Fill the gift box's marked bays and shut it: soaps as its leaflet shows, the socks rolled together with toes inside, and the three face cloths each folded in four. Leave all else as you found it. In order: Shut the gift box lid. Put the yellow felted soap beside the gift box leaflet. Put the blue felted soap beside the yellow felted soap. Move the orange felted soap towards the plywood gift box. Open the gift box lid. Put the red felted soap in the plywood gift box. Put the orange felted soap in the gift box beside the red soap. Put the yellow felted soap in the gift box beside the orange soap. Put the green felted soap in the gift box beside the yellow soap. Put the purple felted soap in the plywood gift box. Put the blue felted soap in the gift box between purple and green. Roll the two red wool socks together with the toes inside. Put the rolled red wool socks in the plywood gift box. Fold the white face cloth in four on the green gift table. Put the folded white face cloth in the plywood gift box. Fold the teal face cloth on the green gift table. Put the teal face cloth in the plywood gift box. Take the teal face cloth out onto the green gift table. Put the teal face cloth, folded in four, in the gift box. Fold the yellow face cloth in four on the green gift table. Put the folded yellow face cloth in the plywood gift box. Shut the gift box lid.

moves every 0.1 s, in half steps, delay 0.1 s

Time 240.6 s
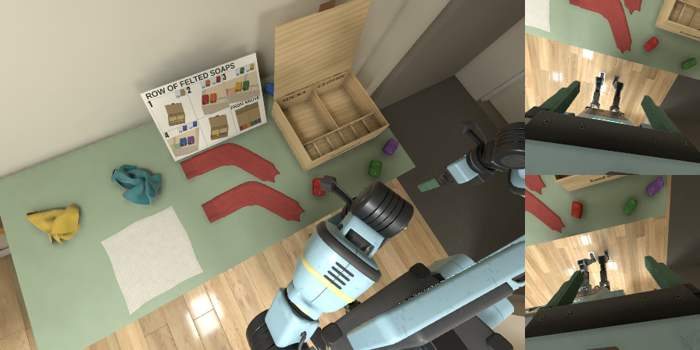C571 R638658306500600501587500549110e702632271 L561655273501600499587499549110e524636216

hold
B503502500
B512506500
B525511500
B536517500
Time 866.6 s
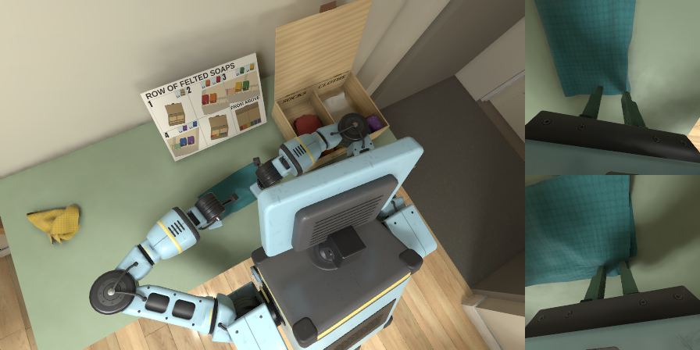C571 R529757318499600500579500561025e595690355 L483753292498600504533505406034e432682234

hold
R500506500500500500497
hold
R501506502500500500497
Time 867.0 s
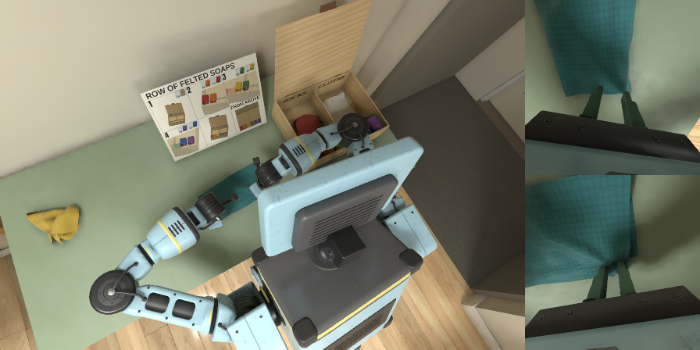C571 R528757318500600500579500561019e595690355 L483753292498600504533505406034e432682234

hold
R500506500500500500497
hold
R500506500500500500497
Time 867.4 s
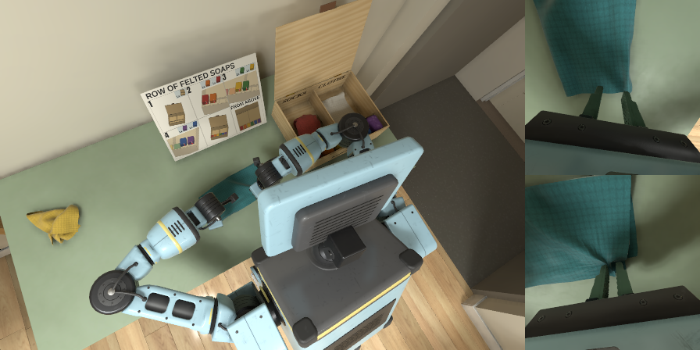C571 R528757318499600500579500561014e595690355 L483753292498600504533505406034e432682234

hold
R503506501499500498497
hold
R500506500500500500497
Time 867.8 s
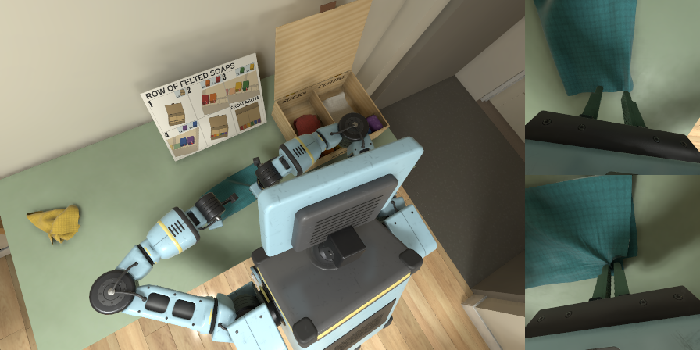C571 R529757318500600500579500561007e595690355 L483753292498600504533505406034e432682234

hold
hold
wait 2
R503502501
R501496502
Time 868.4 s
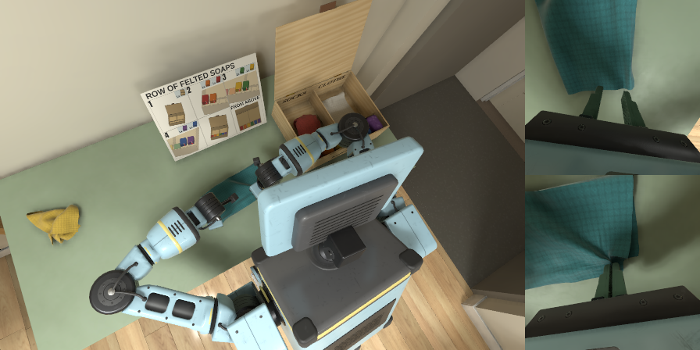C571 R528757318499600500579500561002e595690355 L483753292498600504533505406034e432682234

R499488503
R497480503
R492470506
R484462509
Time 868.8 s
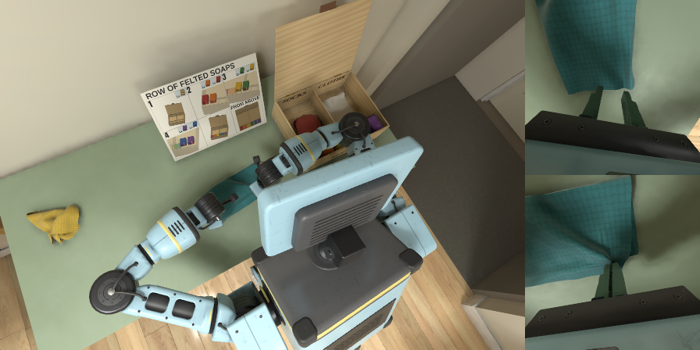C571 R528755319500600500579500561002e596689355 L483753292498600504533505406034e432682234

R474456515
R465452521
R458452524e477472488
R454456526
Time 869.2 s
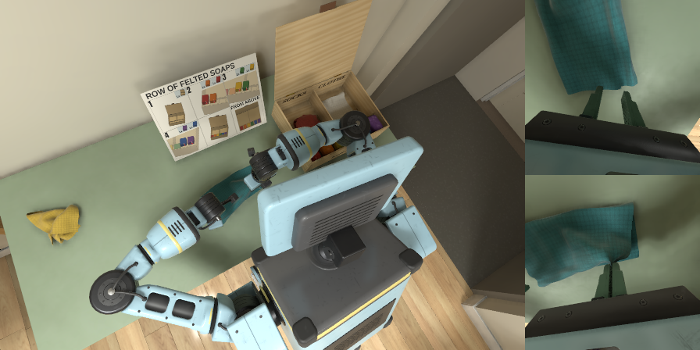C571 R522744323500600500579500561002e593685354 L483753292498600504533505406034e432682234

R448462526
R446468527
R454480524
R465488519
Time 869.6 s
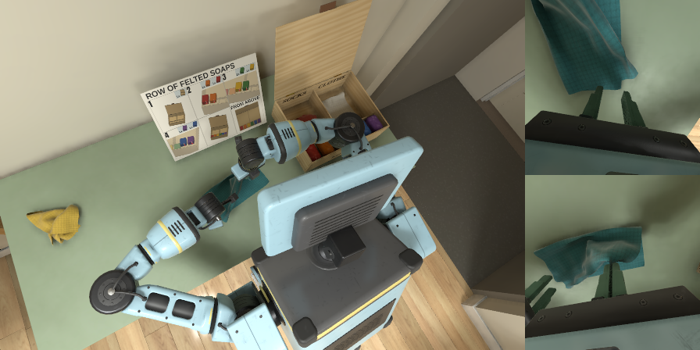C571 R512736328500600500579500561002e586681350 L483753292498600504533505406034e432682234

R480496510
R493500505
hold
R500500500
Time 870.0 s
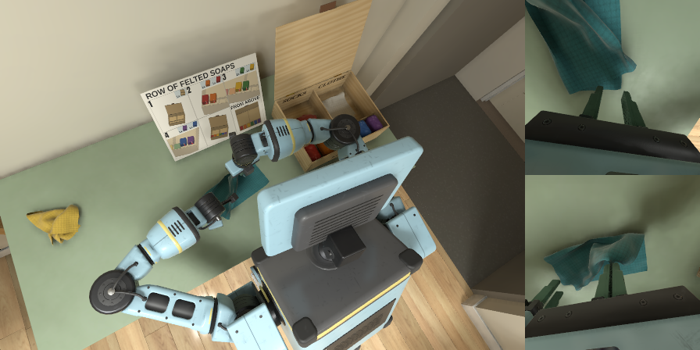C571 R507735331500600500579500561002e583681348 L483753292498600504533505406034e432682234

hold
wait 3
R505502511
R510506520500498500500
R520512516500496500500
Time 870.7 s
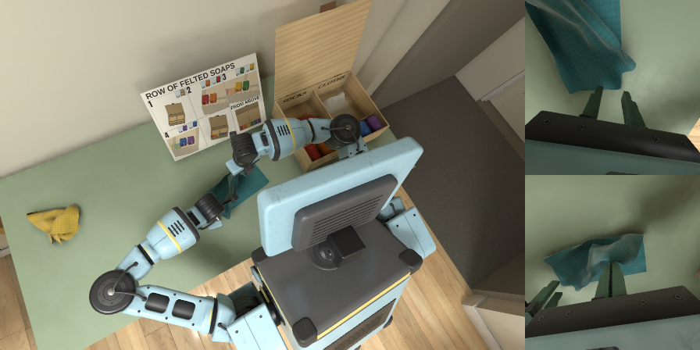C571 R508735332500600500579500561002e583681349 L483753292498600504533505406034e432682234

R526518506500496500500
R529520492e521504513
R528520479e519500509
R527522478
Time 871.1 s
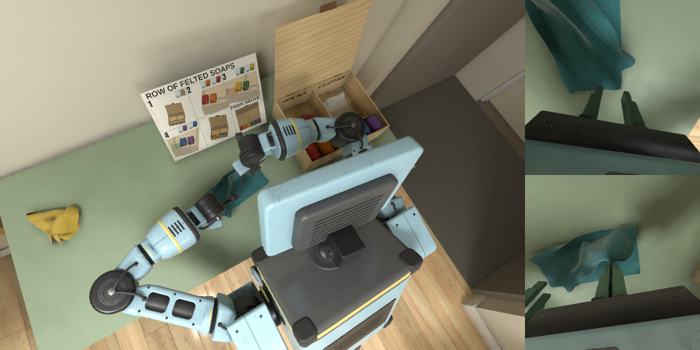C571 R514739332500600500578500563002e588683351 L483753292498600504533505406034e432682234

R526526480
R525528481
R525532481
R523534484
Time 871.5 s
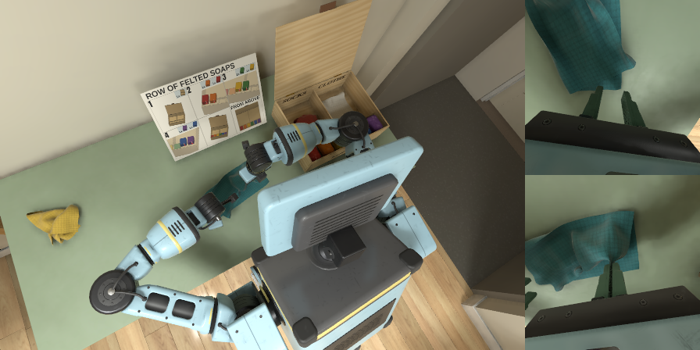C571 R519745328499600500578500563002e592685353 L483753292498600504533505406034e432682234

R520534485
R517534484
R516536487
R511530491
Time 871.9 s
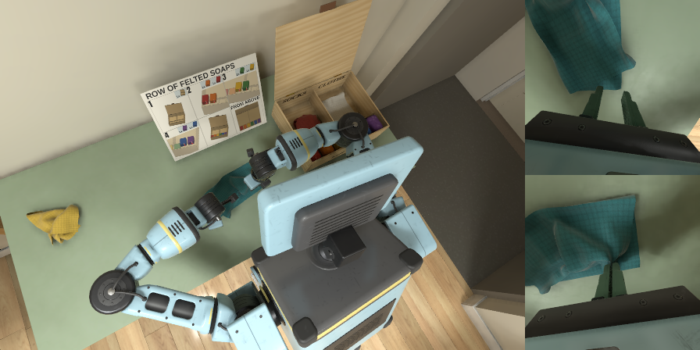C571 R523753324500600500578500563002e594689355 L483753292498600504533505406034e432682234

R506520493
R502508495e497498499
hold
hold
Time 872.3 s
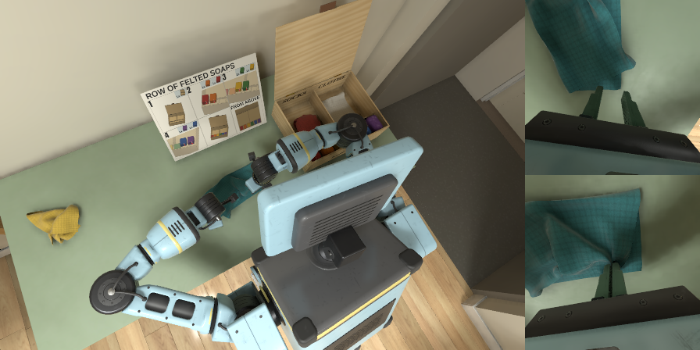C571 R525756323499600500578500563002e594690355 L483753292498600504533505406034e432682234

hold
R501502502500498500534
R504504505
R508504508
R510502509
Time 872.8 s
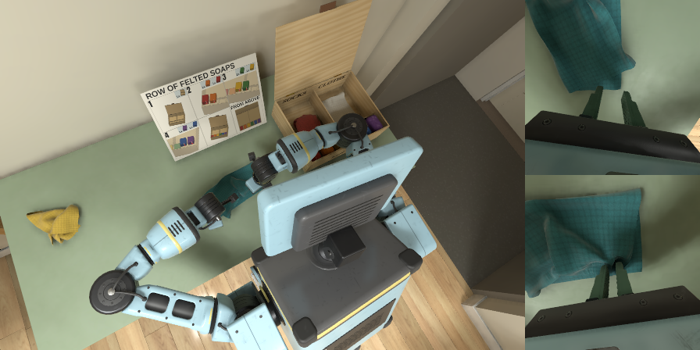C571 R525757323499600500577500563021e594691355 L483753292498600504533505406034e432683234

R513502510
R513502510
R509500507
hold
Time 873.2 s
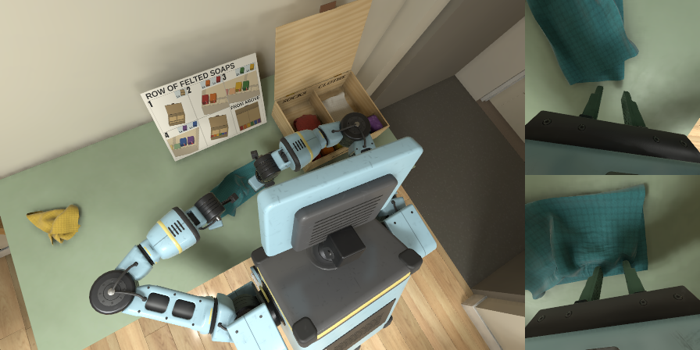C571 R527757325499600500577500563036e597691356 L483753292498600504533505406034e432683234

R501492502
R500482500
R497468499
R495456498
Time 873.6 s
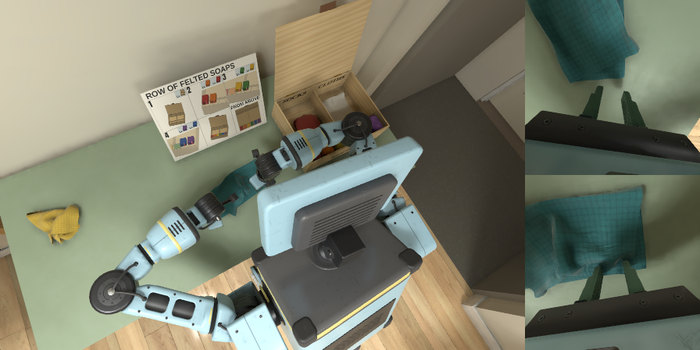C571 R528755325500600500577500563036e598690356 L483753292498600504533505406034e432683234

R492450497
R490454498e493470494
R493470499
hold
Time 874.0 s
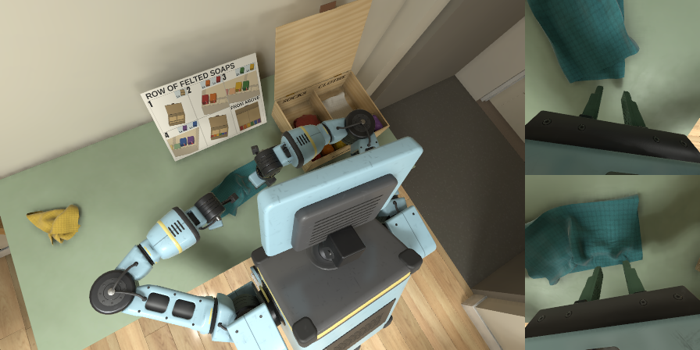C571 R527745325499600500577500563036e597684355 L483753292498600504533505406034e432683234

hold
hold
R503502501500492500495 L500500500500498500497
R504504505500482500500 L501500502
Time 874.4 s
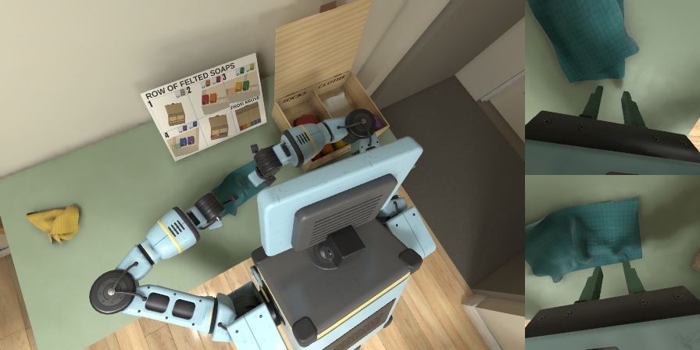C571 R526744325500600500577500564036e597683355 L483753292498600504533505406034e432683234

R508506508500474500500 L503502503498498501500
R508508510500468500500 L503502503497496499500
R508508510500466500500 L503502503
R508506510500464500500 L503502503500496500500
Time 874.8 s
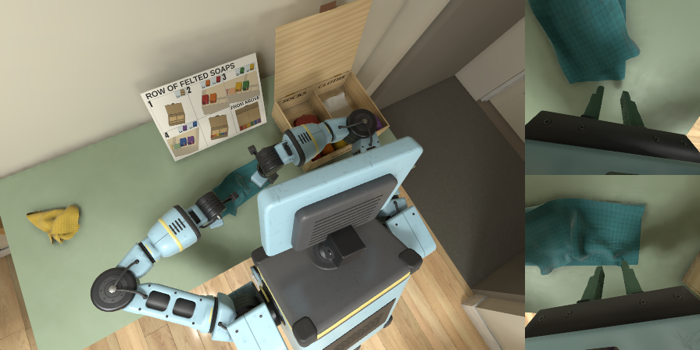C571 R528745327500600500562500579031e599685356 L483754293499600503535503406031e433683236

R509506511500464500500 L503502503500496500500
R511506511500466500500 L504500505499496498500
R510508509500466500500e512500503 L504500505
R508508510499466498500 L503502503498496501500
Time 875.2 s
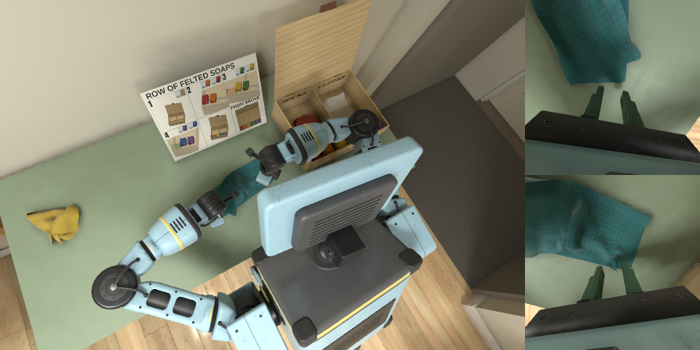C571 R530746329500600500541500591031e602687357 L484754293499600503538503407031e433683237

R508506510499466498500 L502502504498496501500
R508508510498466501500 L502502504500496500500
R508508510500466500500 L503500503500496500500
R510506509500466500500 L503500503499496498500
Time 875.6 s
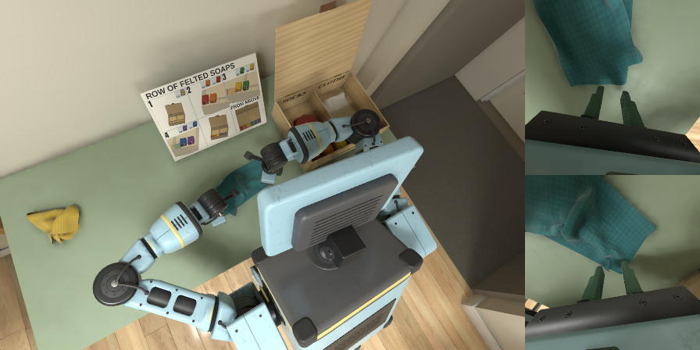C571 R532748331500600500512500599031e604688358 L485754294499600502541502409031e433682238

R510506509500466500500 L503502503
R508506510500466500500 L503502503500498500500
R509508511500466500500 L504500505498496501500
R509508511500466500500e510500502 L502500506
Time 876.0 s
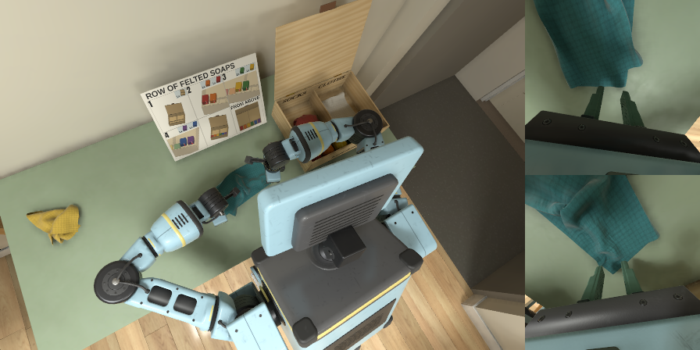C571 R534749333500600500489500599031e606689358 L486755295499600501542502409031e434683239

R508508510500466500500e510500502 L502502504499496498500
R508506508500466500500e510504502 L503502501499496498500
R508504510500466500500e517502504 L503500503500496500500
R511506511498466501500e512504502 L503502503500496500500
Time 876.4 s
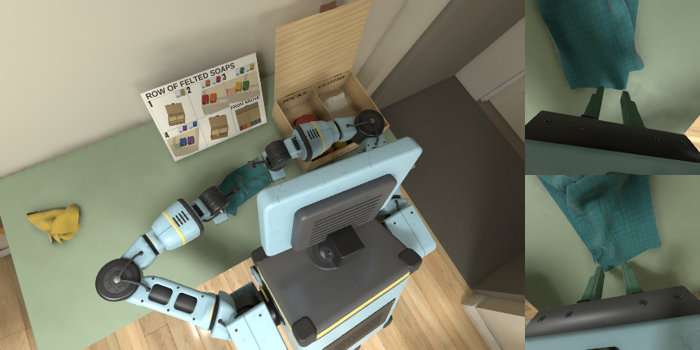C571 R536751335500600500460500592031e609690359 L486755295500600500545500411031e434683241

R508506508498474501500 L503502503
R504506505500482500500 L503502501498498501500
hold
hold
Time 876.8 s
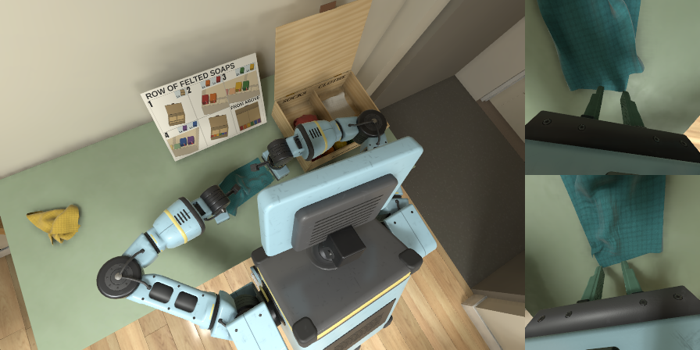C571 R538752337500600500444500583031e611691359 L487755296499600500547500412031e434683242

R500500500500500500500
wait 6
R500514500 L500510500499502498500
R502528499 L502522499501504497500
R502526499 L502522499
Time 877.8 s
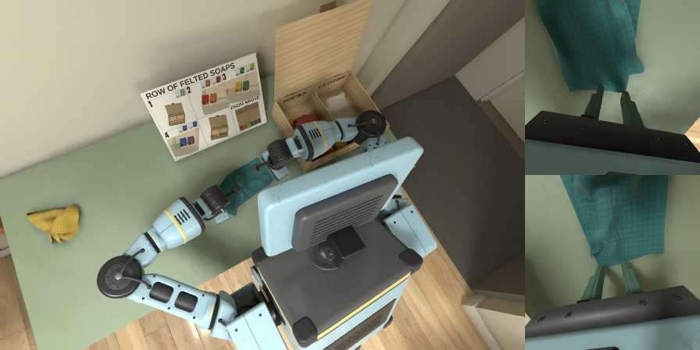C571 R538754337500600500444500583031e611692359 L487757296500600499547499412031e434683242

R500514500 L500512500
R500508500 L500508500
R500506500 L500506500
L500504500
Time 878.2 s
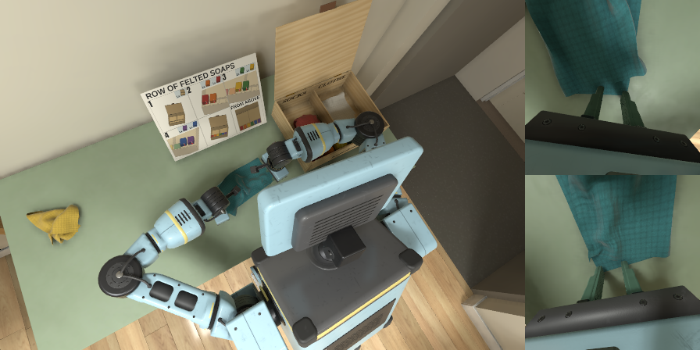C571 R538757337500600500444500583031e611694359 L487759296501600500546500411031e434685242

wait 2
R500504500500500500497 L500504500498500501497
hold
R502504499500500500497 L500504500500500500497
hold
